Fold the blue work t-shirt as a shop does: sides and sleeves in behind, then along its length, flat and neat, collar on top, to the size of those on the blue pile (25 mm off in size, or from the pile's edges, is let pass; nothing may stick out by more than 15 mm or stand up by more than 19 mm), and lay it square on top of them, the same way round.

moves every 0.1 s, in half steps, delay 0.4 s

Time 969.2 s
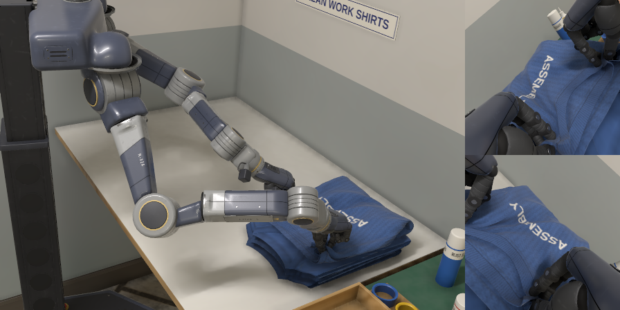C529 R570705518512598513568482571000t515536625i525550625m506550626r490540563l479539557e473671491 L547704553520598502402520493000t515464625i525449626m505450625r490460564l479461558e475651622

R489486494509500492500r500501497 L487486498499500490500l500500498
R486486494509500492500l500501498 L487488498500500492500t506457477r500499497l500499498
R485488492507500493500 L489490500502500490500l500499498
R485488490507500493500r499501499 L487490498502500490500r500499498l500499498
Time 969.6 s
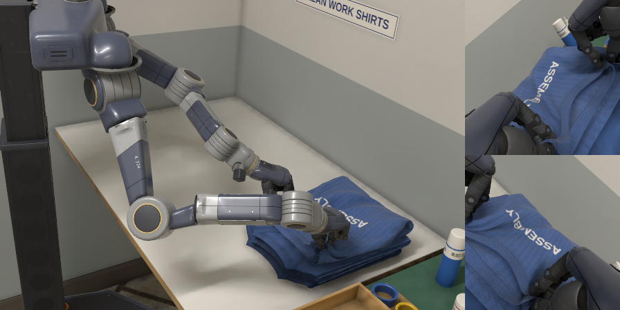C529 R569702517518597519567474570000t514536625i524550626m506550626r490540560l479540554e470673491 L546701553527596502404528493000t515464625i524450626m506450625r490460561l479460555e475652623

R485488490506500495500r499501499l500501499 L489492500
R486490491504500496500 L489494500500500494500r499499499l500499499
Rr500501499
L496498501r499499499
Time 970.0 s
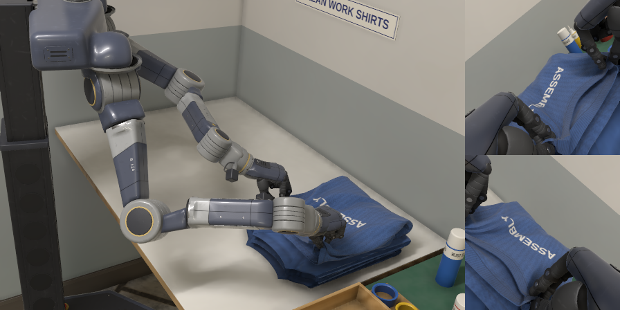C529 R567699516523594524565466568000t514536625i524550626m506550626r490541557l478541552e466676492 L544699553534594503406534493000t515463625i524450626m506450625r490459558l479459552e475653624

Rr500501499 Lr500499499
R497498500
hold
Lr500499500
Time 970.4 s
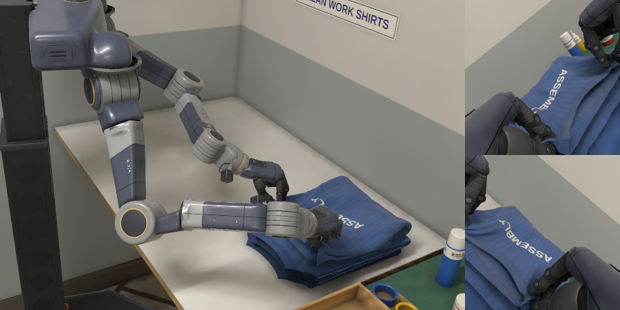C529 R565698514526593527564463567000t514536625i524550626m506550626r490542556l478542551e464677493 L543698552537593503408537493000t515463625i524450626m506450625r490458556l478458551e474653625

hold
R496500501501500499500 L494500500500500497500
R494500500503502497500 L492502500
R493502498504502496500 L492502500500500494500
R493502498504500493500 L492502500499500493500
R493504496504500493500 L489502500500500492500
R493504496504502496500 L489502500502500493500
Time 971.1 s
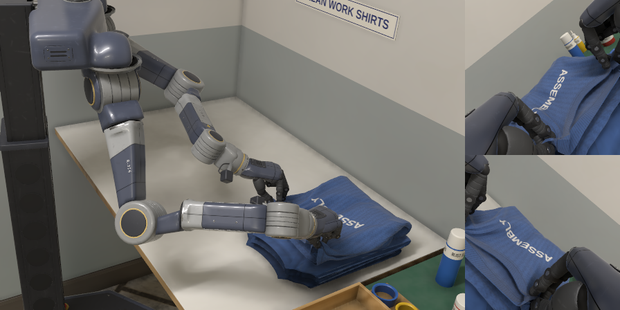C529 R565698514526592528564462567000t514537625i524550626m506550626r490543556l478542551e464677493 L542698552538592503408538493000t515463625i524450626m506450625r490457556l478458551e474653625

R492504497504502496500 L487504498500500492500
R492504497506500495500 L487506498500500492500m498519488
R492504497507500493500 L487506498500500492500
R492506497506502495500 L489504500500500492500e499500496
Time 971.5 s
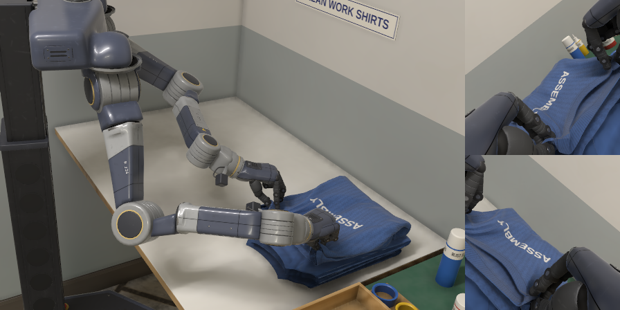C529 R564699513530590531563457565000t514537625i524550626m506550626r490543556l478542551e462679494 L541699552543590503410543493000t515463625i524450626m506450625r490457556l478458551e474655625

R493506496506502495500 L489504500500500492500
R493504496504502493500 L489502500500500494500
R492504497504502496500m498480487 L487504498500500494500
R492504497504502496500 L487504498500500494500
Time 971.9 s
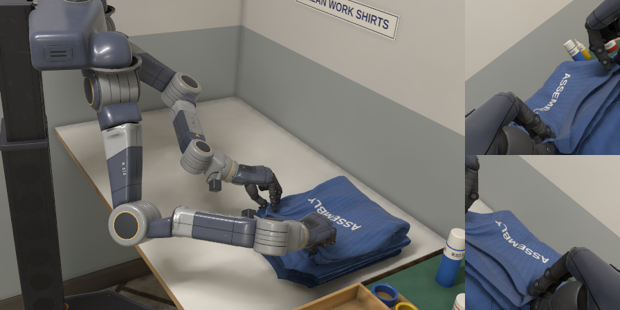C529 R563701512534588535561452562000t514537625i524550626m506550626r490543556l478542551e460681496 L539700551548588504413548494000t515463625i524450626m506450625r490457556l478458551e473656624

R493506496 L489504500500500494500
R494504497503500497500 L492502500500500494500
R494502497503500497500 L492502500
R496502498502500496500 L493502501500500497500
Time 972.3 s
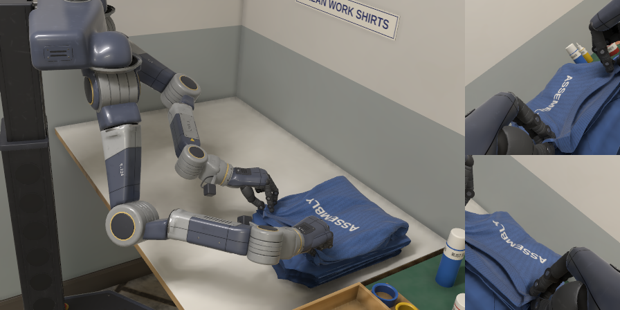C529 R563702511537585537561447559000t514537625i524550626m506550626r490543556l478542551e458682498 L537701551553585504415553494000t515463625i524450626m506450625r490457556l478458551e472657624

hold
hold
hold
hold
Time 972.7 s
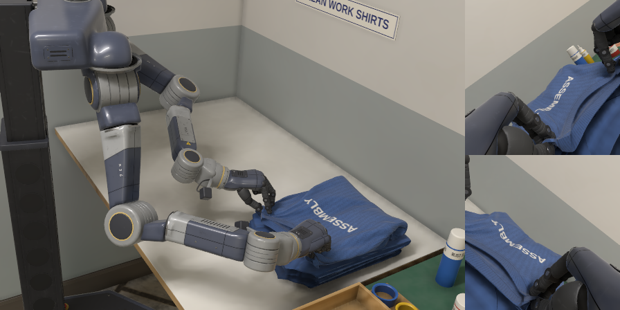C529 R562703511539583539559445558000t514537625i524550626m506550626r490543556l478542551e457683499 L536702551555583504417555494000t515463625i524450626m506450625r490457556l478458551e471658623

R494500500
R493500498 L496500501
hold
R494498497 L496502501
R492500497
R492500497 L496500501
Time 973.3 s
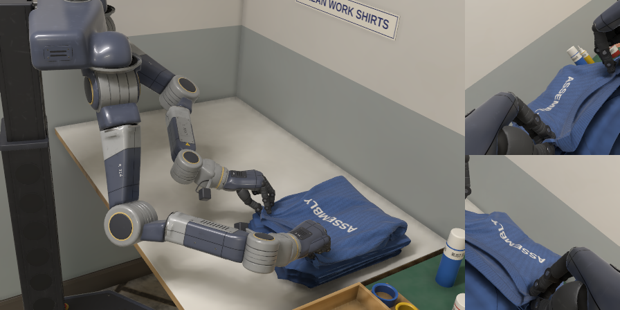C529 R562703510540583539559444558000t514537625i524550626m506550626r490543556l478542551e457683500 L536702551556583504417556494000t515463625i524450626m506450625r490457556l478458551e471658623

R493500498 L494500500
R493500498
R492500497 L496502501
R493500496e496498493
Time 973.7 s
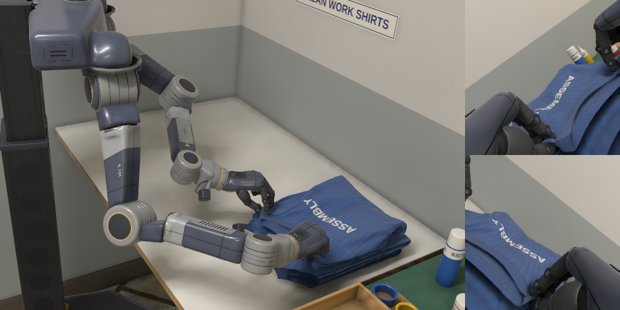C529 R561704510540583539559444558000t514537625i524550626m506550626r490543556l478542551e456683500 L536703551556583504417556494000t515463625i524450626m506450625r490457556l478458551e471658623

R494500497
L496500501
hold
hold
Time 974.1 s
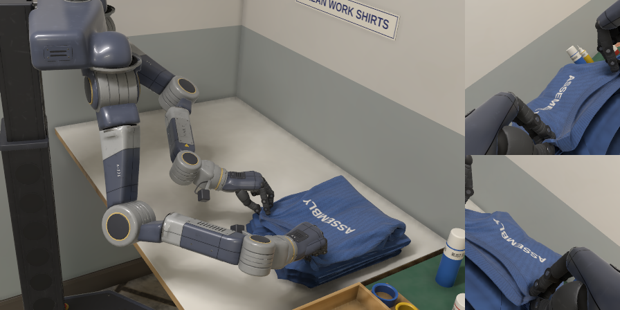C529 R560704509540583539559444558000t514537625i524550626m506550626r490543556l478542551e456684500 L535703550556583504417556494000t515463625i524450626m506450625r490457556l478458551e471659623

hold
R496498498501502499500 L497498500500500497500
R496498498504502496500t505531485i496488494m499489492r500499502l500499501 L497498500500500494500t504469485i496512495m499511493r500501501l501501501
R496498501506500495500t502506496i499506500m500507498r500499504l501497503 L497498500500500492500t501494496i500493499m500493498r500502504l501502504
R498496504506500495500t501486499i501521500m499520499r500498508l501498507 L499496501500500492500t500514499i501481501m500483500r500501506l500501505
R500494503504500496500t500480500i499523500m498520500l501499505 L501494501502500493500t500520499i501477499m501477500r500501505l500501504
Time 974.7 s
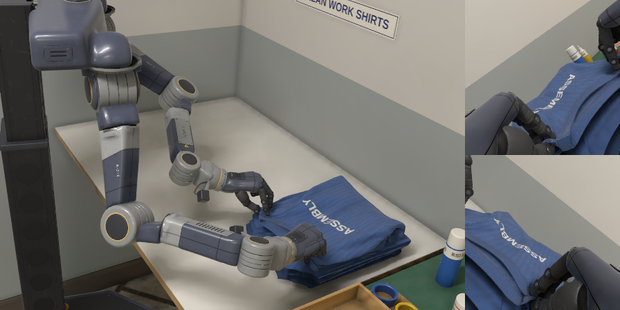C529 R559704509540583539559444558000t514537625i524550626m506550626r490543556l478542551e455683499 L535704551556583504417556494000t515463625i524450626m506449625r490457556l478458551e471659623

R500494503503500494500t500479501i499521499m499519501r500500504l500500503 L501494501502500493500t500522501i500479499m500479501
R498494504503500494500i499508499m500508500r500500502l500500502 L500494500499500493500t500510500i499490499m500490500r500500502l500500502
R498496504506500495500t500492500m500502500r500500502 L499494501499500493500t500502500i500498500m500498500r500500502l500500502
R497496503506500495500t500492500l500500502 L500494500502500493500r500500502
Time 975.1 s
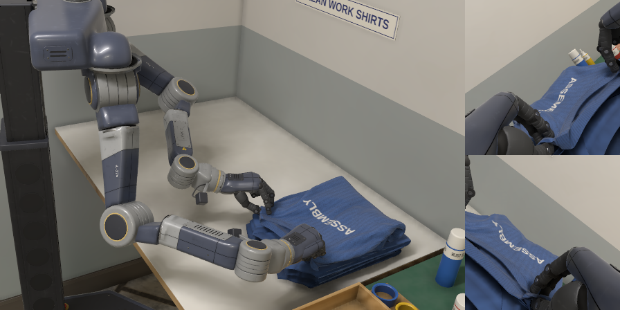C529 R559704508543580542558440555005t515538623i524557626m507558624r490541560l479539554e455684500 L535703550560580504420560494004t515462623i524444626m506443624r490459560l479460554e470659622

R499496501504500496500 L500494500502500493500r500500502
R499494501504500496500t501494501 L500492500500500492500m500501500l501500501
R498494504504500496500 L500494503499500493500r500501501
R498494504 L501494501r500501501
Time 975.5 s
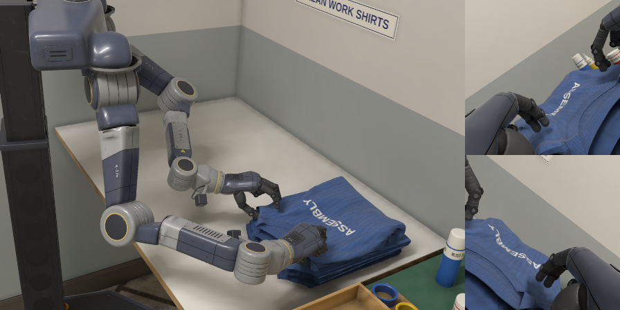C529 R560703509546577545555436553039t515521624i524575625m506575625r490541565l479539558e455685501 L536702550564577504423564494042t515482624i524424625m506424625r490459563l478460557e470660622

R498494504501500499500t501498501 L501494501l500501501
R501494504t501499500 L501494501
R500494503t501501500 L500494500
R494494500t500502500 L494494497e503492492
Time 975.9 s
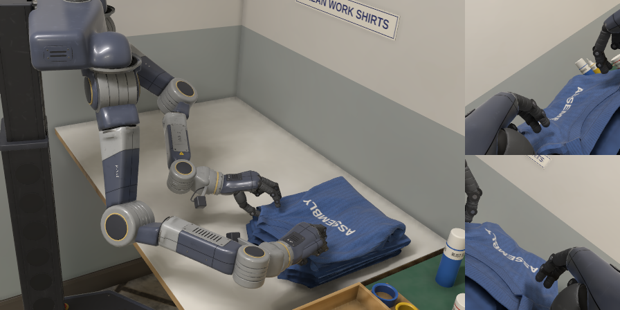C529 R560702509548574547553432551043t515517624i524575625m506574625r490541565l478539559e455685502 L537701550568573505427568495040t515481624i524426625m506426625r490459565l479460559e470660621

R487496495t500503500 L486498494
R482498492 L482498492501500499500
R480498491500500497500t499502500 L479500492
R480498491 L480498491
